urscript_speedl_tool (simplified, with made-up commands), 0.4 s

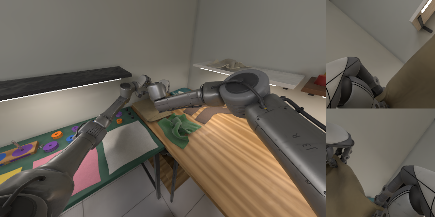R 4 318 686, 14 81 57, 20 -58 79, 3, tips 16 38 135, 27 57 137, 7 57 138, -11 54 132. L -107 319 842, 34 57 75, -46 80 -40, 3, tips 16 -38 135, 26 -57 137, 8 -58 138, -11 -54 133. Base. Head 15 33. Camera 497, 0 55 84, 100 0 0

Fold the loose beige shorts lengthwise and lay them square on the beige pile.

right: speedl(in_tool([0.045, -0.070, 0.017, 0.12, 0.02, -0.01]), a=5)
right: rq_move(255)
right: set_thumb([0.000, 0.000, 0.003])
right: set_index([0.000, 0.000, 0.000])
right: set_middle([0.000, 0.000, 0.000])
right: set_ring([0.000, 0.000, 0.000])
left: speedl(in_tool([-0.013, 0.083, -0.014, -0.22, -0.08, 0.23]), a=5)
left: rq_move(255)
left: set_thumb([0.000, 0.000, 0.000])
left: set_index([0.000, 0.000, 0.000])
left: set_middle([0.000, 0.000, 0.000])
left: set_ring([0.000, 0.000, 0.000])
set_base([0.000, 0.000, 0.000])
set_head([0.00, 0.00])
